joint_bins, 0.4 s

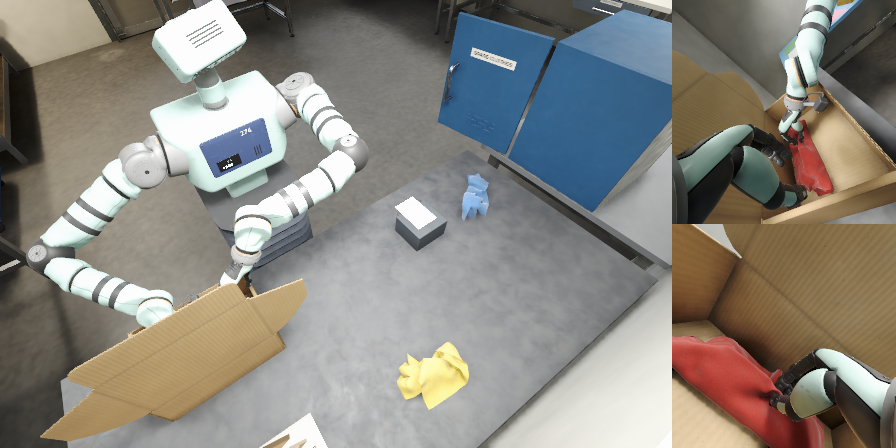R joints 20 76 -41 114 34 -40 78, 468 -333 39, 21 15 -97, 98 2 21, 0, tips 13 33 103, 17 45 105, 3 45 104. L joints 94 18 -76 87 94 -60 37, 416 -182 187, 0 0 -100, -31 95 0, 35, tips 12 -16 104, 18 -63 105, 3 -63 105. Torso joints 296. Base. Camera 884 -138 925, -54 28 -79, 54 84 -7

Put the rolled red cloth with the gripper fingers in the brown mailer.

125 122 131 123 117 132 128 0 128 128 128 128 128 128 128 128 128 128 128 128 128 128 128 128 111 128 128 128 128 128 128 128 128 128 128 128 128 128
